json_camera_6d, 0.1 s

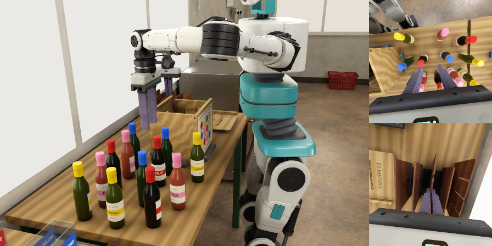R -83 -133 1834, 3 94 33, -95 -8 31, 3. L -113 -3 1095, 3 94 34, -31 33 -89, 50. Base. Camera 614, -3 -94 -34
{"right": {"position": [-0.083, -0.133, 1.834], "rotation": [-0.317, 0.324, -0.891, -0.948, -0.081, 0.308], "gripper": 0.003}, "left": {"position": [-0.113, -0.003, 1.095], "rotation": [0.952, 0.078, -0.297, -0.305, 0.334, -0.892], "gripper": 0.050}, "base": [0.000, 0.000, 0.000]}

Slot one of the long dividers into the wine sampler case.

{"right": {"position": [-0.083, -0.140, 1.831], "rotation": [-0.318, 0.324, -0.891, -0.948, -0.081, 0.308], "gripper": 0.000}, "left": {"position": [-0.113, -0.003, 1.095], "rotation": [0.952, 0.078, -0.297, -0.305, 0.334, -0.892], "gripper": 0.050}, "base": [0.000, 0.000, 0.000]}
